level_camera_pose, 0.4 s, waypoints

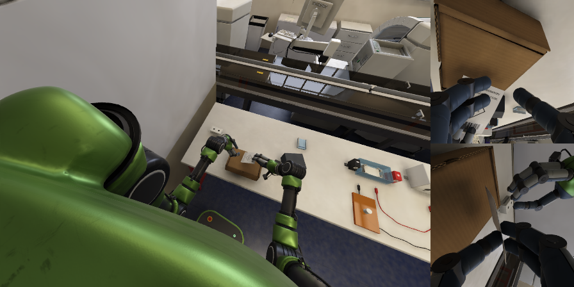R 236 765 365, -63 42 65, -41 -89 18, 0, tips 0 -7 144, 12 5 146, -12 7 146. L 132 785 430, 58 81 0, 4 -2 100, 26, tips 0 22 145, 12 -21 147, -12 -21 146. Base. Camera 931, 0 85 52, 100 0 0
R559691341437542565459411518000t500500500i500500500m500500500 L533696358558581500504498600026t500500500i500500500m500500500 B500500500

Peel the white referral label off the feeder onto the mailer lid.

R551694344430542558459410514000t500506498i500494498m500495498 L533696357558581500504498600026
